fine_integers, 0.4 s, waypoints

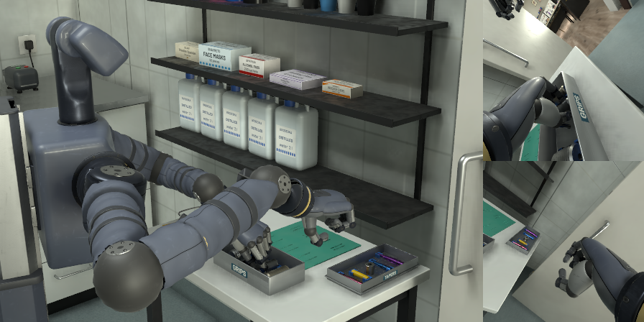R 448 -350 1022, 33 9 -94, 91 24 34, 6, tips 18 32 106, 18 62 108, 7 43 74, -10 40 66, -21 39 59. L 419 -62 823, 31 -13 -94, -25 94 -21, 9, tips 15 -30 124, 15 -64 126, 7 -45 63, -10 -43 56, -22 -42 51. Camera -145 -1388 1589, 35 88 -33, 93 -37 -2
44800,-35020,102212,17685,22997,4079,598,1775,3190,10606,1784,6238,10769,658,4338,7406,-988,4004,6633,-2125,3902,5936,41949,-6198,82311,-4128,28054,-2505,942,1493,-3000,12431,1525,-6419,12553,666,-4465,6280,-1005,-4300,5559,-2191,-4174,5102

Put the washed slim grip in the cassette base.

44814,-35031,102195,17689,23001,4077,607,1772,3184,10606,1783,6225,10759,655,4347,7426,-991,4010,6632,-2102,3894,5939,41979,-6179,82226,-4138,28057,-2484,821,1535,-2908,12426,1524,-6433,12555,659,-4488,6347,-1038,-4245,5568,-2142,-4132,5157
